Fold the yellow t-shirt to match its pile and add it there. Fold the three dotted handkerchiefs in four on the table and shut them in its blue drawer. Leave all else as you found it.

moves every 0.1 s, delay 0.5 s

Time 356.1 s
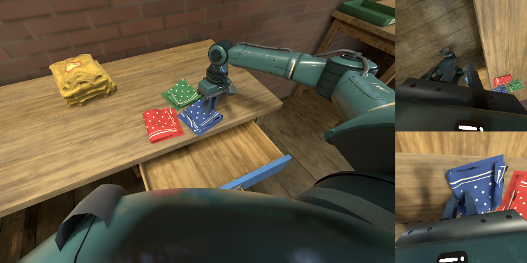C552 R511622368487599489425483436014e578560330 L396559251501600509514491599028e376537181 E475552

R498500498500500500495
hold
R499500499
R499500499
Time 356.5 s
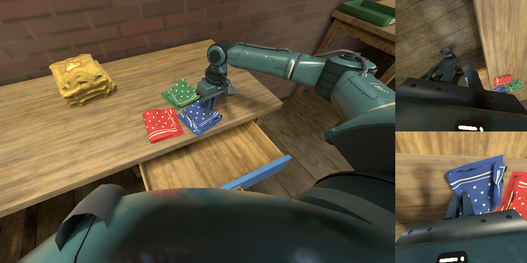C552 R510622368487599489425483436004e578560330 L396559251501600509514491599028e376537181 E475552

hold
hold
R499495499
R499490499
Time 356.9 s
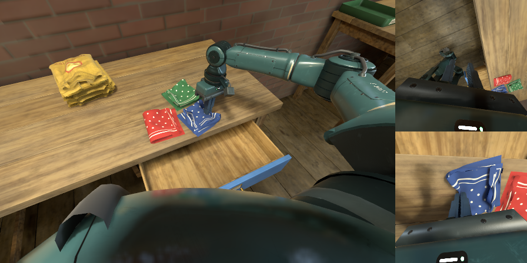C552 R509622367487599489425483436002e578560330 L396559251501600509514491599028e376537181 E475552

R499487499
R498487498
R498487498
R498487498
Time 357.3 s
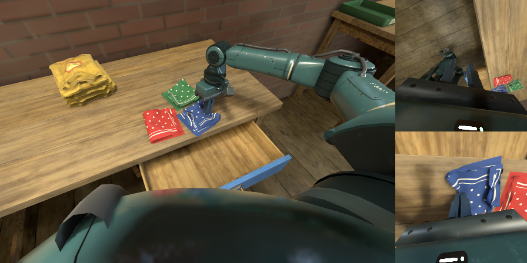C552 R509622367487599489425483436002e578560330 L396559251501600509514491599028e376537181 E475552

R498486498
R498485497
R498484497
R497484497
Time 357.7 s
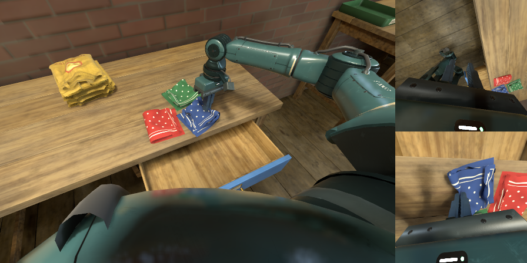C552 R508616366487599489425483436002e578558330 L396559251501600509514491599028e376537181 E475552

R498482496
R498480496
R498478495
R497476494e501487502
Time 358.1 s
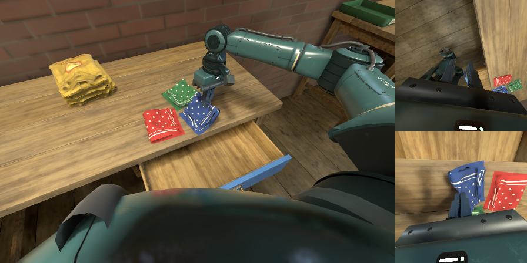C552 R507609365487599489425483436002e579556331 L396559251501600509514491599028e376537181 E475552

R498477493e502489501
R498479493e500494501
R498483492e502494500
R497488492
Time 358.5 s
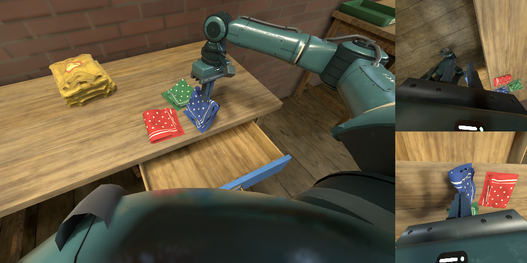C552 R506600363487599489425483436002e579553331 L396559251501600509514491599028e376537181 E475552

R498494495
R499498498
hold
hold
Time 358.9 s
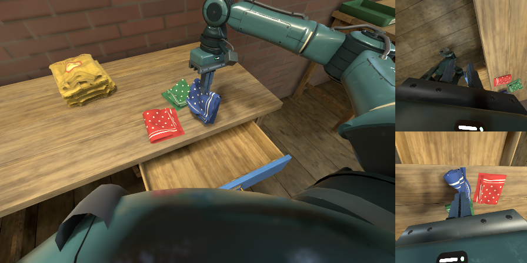C552 R505591359487599489425483436002e579549332 L396559251501600509514491599028e376537181 E475552

hold
hold
hold
R499500490500502501500
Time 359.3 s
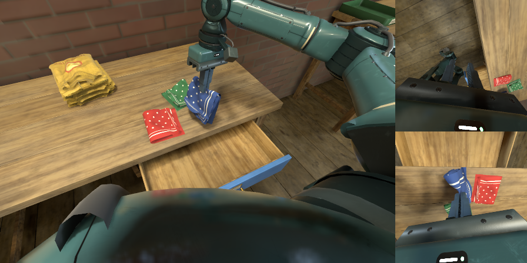C552 R505589358487599489425483436002e579548332 L396559251501600509514491599028e376537182 E475552

R497500479500503501500
R496499476499503501500
R495499477499503501500
R495500477499503501500
R494500477499503501500
R493500477499503500500
R492500478499503500500
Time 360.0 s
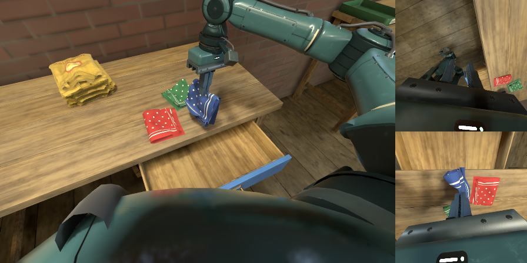C552 R504589351485598489423482439002e581549331 L396559251501600509514491599028e376537182 E475552

R492500479499503501500
R491500479500503501500
R490501478499503502500
R489503477498502502500
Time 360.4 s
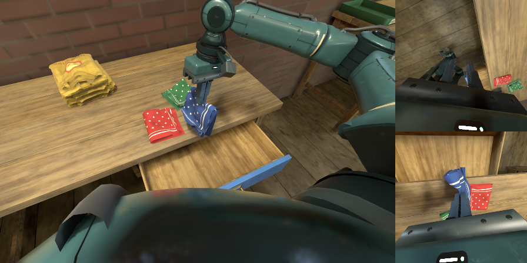C552 R502589342484598489420480443002e582550331 L396559251501600509514491599028e376537182 E475552

R488505477498502502500
R486507476499502503500
R485509476499501503500e491503503
R485510477499501502500e490506503
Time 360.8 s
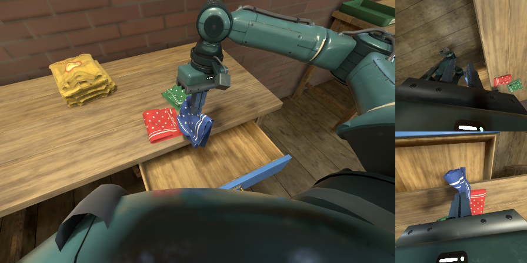C552 R498589332482598489418479446002e581551331 L396559251501600509514491599028e376537182 E475552

R486510479498502502500e489508502
R487511481498502503500
R488512485499502503500
R489512488499502502500
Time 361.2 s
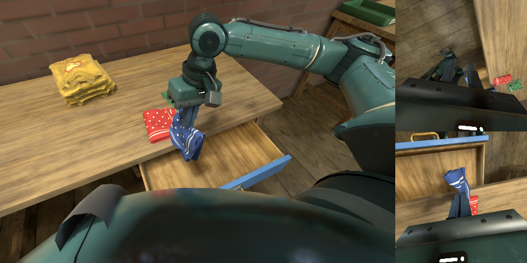C552 R492592322478597488417475449002e578553332 L396559251501600509514491599028e376537182 E475552

R490512491499501502500
R491513494499501502500
R492514495499501502500
R492514496499500502500
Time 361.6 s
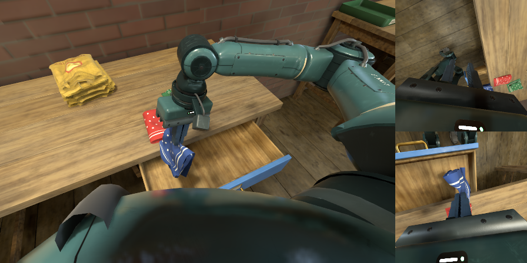C552 R486597313474596486417471452002e573557333 L396559251501600509514491599028e376537181 E475552

R493514496499500502500
R494515496
R494516497499501502500
R495517498499501502500
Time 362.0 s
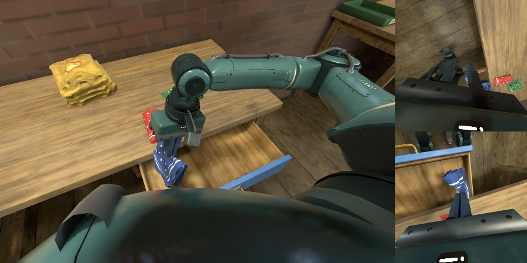C552 R481604309471595485417468454002e570561332 L396559251501600509514491599028e376537181 E475552

R497518498499501502500
R499517499
R500510499
R500503500
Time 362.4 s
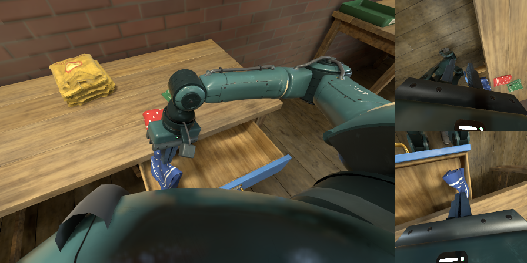C552 R479609307469594484418465455002e569565331 L396559251501600509514491599028e376537181 E475552

hold
hold
hold
hold
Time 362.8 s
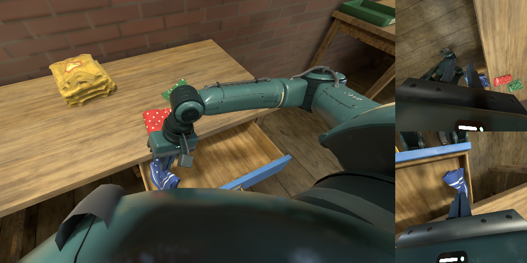C552 R478617307467593483418463456002e570569330 L396559251501600509514491599028e376537181 E475552

hold
hold
hold
hold
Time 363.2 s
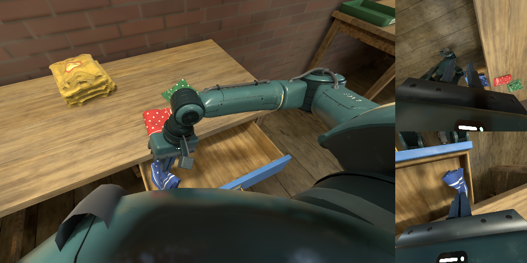C552 R478617307467593483418463456002e570569330 L396559251501600509514491599028e376537181 E475552

R496503498
R492506496
R492507496
R494507497
R497508498
R498509499
R499508500
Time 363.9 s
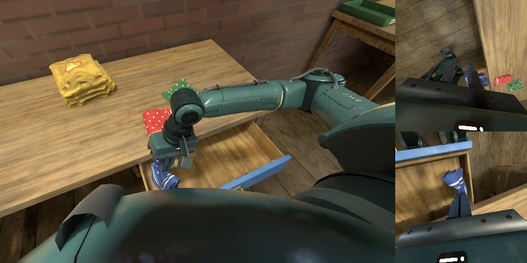C552 R476618306467593483418463456002e568570330 L396559251501600509514491599028e376537181 E475552

R500508500499500501500
R502509501499500503500
R505509503498501504500
R508509503497501504500
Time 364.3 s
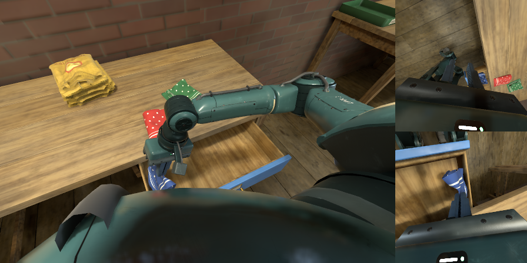C552 R474622305467593483418463456002e566572329 L396559251501600509514491599028e376537181 E475552

R510510505498501505500
R511510505498501505500
R512510505497500505500
R512510505498500504500
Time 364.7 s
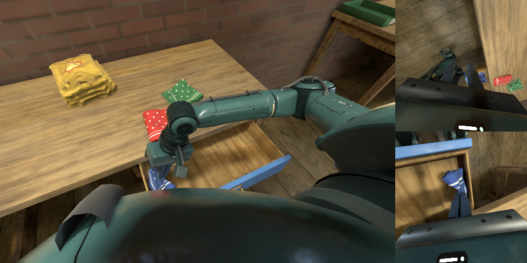C552 R475625305464592482419460457002e569574328 L396559251501600509514491599028e376537181 E475552

R512511506499500503500e515496496
R512511506498500502500
R512511506498500502500
R512511505498500503500
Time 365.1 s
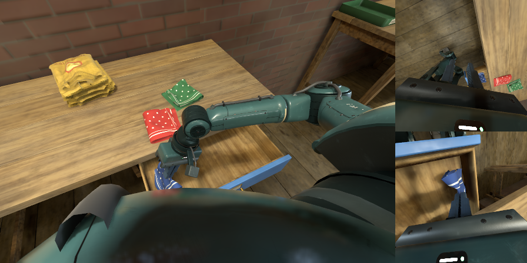C552 R479630307458588479422453459002e578574324 L396559251501600509514491599028e376537181 E475552

R512511505499500503500
R511512504499500502500
R510513504499500501500
R509513504499500501500
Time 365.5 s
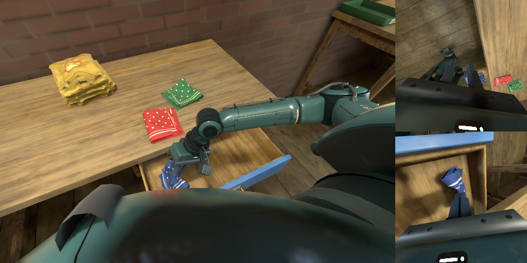C552 R484634310454586477424448461002e584573322 L396558251501600509514491599028e376537182 E475552

R508513504499500502500
R507512503
R506510502
R505509502500500501500
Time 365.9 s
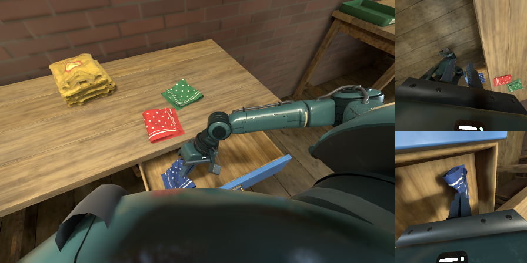C552 R489639312451583475426445462002e589573319 L396558251501600509514491599028e376537182 E475552

R504508502
R503506502
R502506501
R502506500
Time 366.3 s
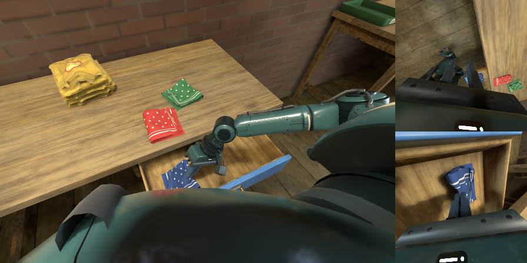C552 R493645314449582474427443462002e591574318 L396558251501600509514491599028e376537182 E475552

R501504500
R500502500
hold
R500500500
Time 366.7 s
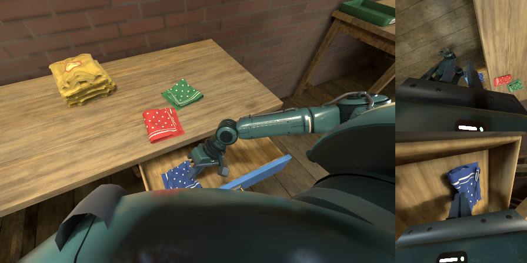C552 R494649315449582474428442462002e591575317 L396558251501600509514491599028e376537182 E475552

hold
R500500500500500500510
R501499501500500500507
R502498501499500500514
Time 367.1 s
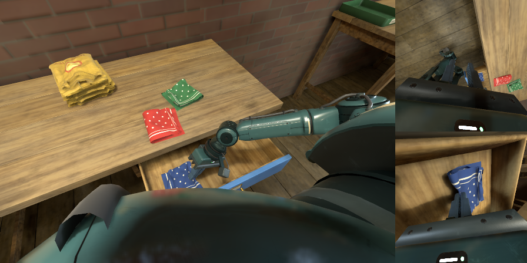C552 R495650315449582474428443462002e591575317 L396558251501600509514491599028e376537182 E475552

R502498501
R502499501500500500512
hold
hold
hold
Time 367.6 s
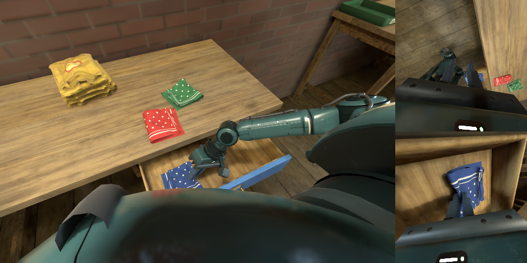C552 R495649315449582474428442462014e591575317 L396558251501600509514491599028e376537182 E475552

R501500500
R503498501
R506497503500500500503
R510496505
R513494506
R514492506
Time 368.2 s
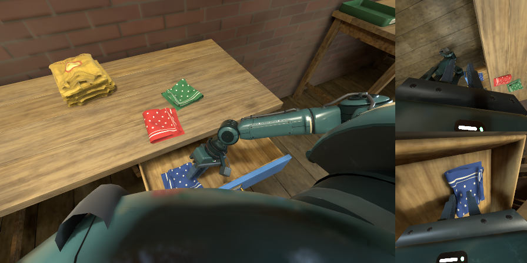C552 R496649315449582474428442462026e592574316 L396558251501600509514491599028e376537182 E475552

R513490506500500500503
R511487506501500498500
R510484506503499495500
R509478505503499494500
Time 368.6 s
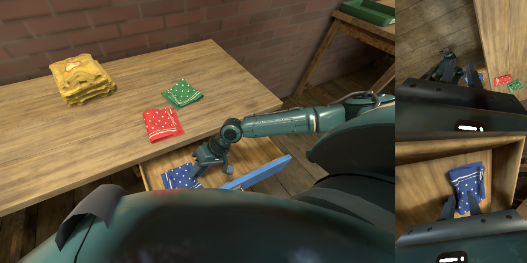C552 R499647317449582474427442462029e595572315 L396558251501600509514491599028e376537182 E475552

R509474505503499494500
R508471506503499494500
R507470506503499495503
R507471506502499495500
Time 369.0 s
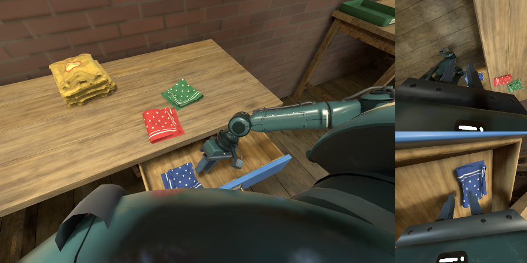C552 R505642319451583475426445461032e599567315 L396558251501600509514491599028e376537182 E475552

R507475506502499495500e502486503
R504486503
R501496501
R500500500500500499500
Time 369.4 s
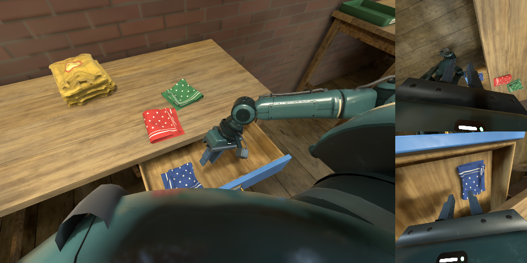C552 R508630322459589479422454458032e602561315 L396558251501600509514491599028e376537182 E475552

hold
hold
hold
R502489506501498499503
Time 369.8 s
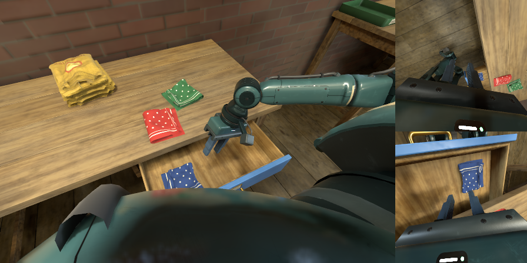C552 R511622324464591481420459456035e602557316 L396559251501600509514491599028e376537182 E475552

R503479512503497497504
R502475517504498496500
R500475521504498496500
R498477525503497496500
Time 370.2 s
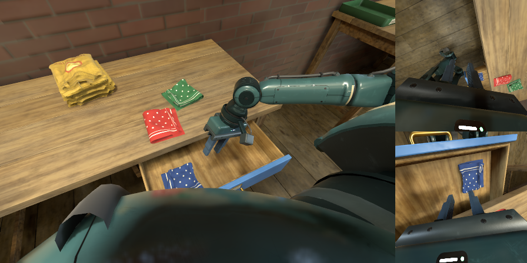C552 R511622324464591481420460456035e602557316 L396559251501600509514491599028e376537182 E475552

R496480526503497496503
R495485527504498497500
R496491528504498497500
R496496528503498497500
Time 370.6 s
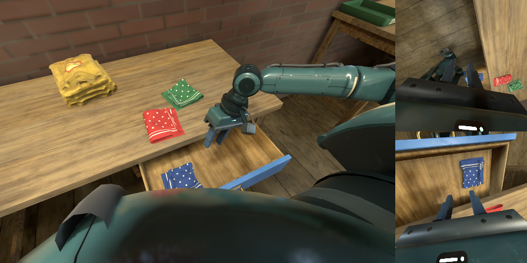C552 R512611331470594485420466451039e600554318 L396559251501600509514491599028e376537182 E475552

R495499528502498499500
R494500528502498500500
R494500529502498499500
R493500530502498499500e484498509
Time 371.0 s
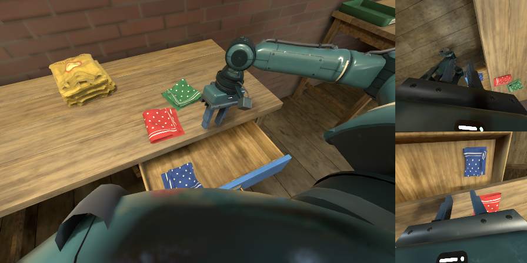C552 R510605343475596488420473446042e594553323 L396559251501600509514491599028e376537182 E475552

R492501531503498500500e483497509
R492501532
R492502533502499499500
R490501534503498499500
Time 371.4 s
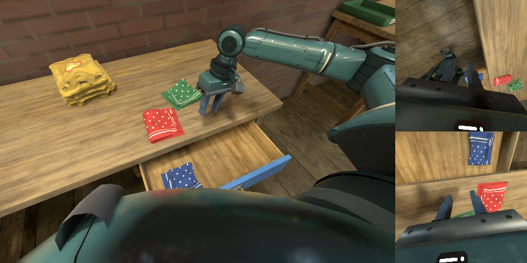C552 R508604354477597490422476443042e587554327 L396559251501600509514491599028e376537182 E475552

R490501535
R489502536502499500500
R488503538503498499500
R487503539503498499500
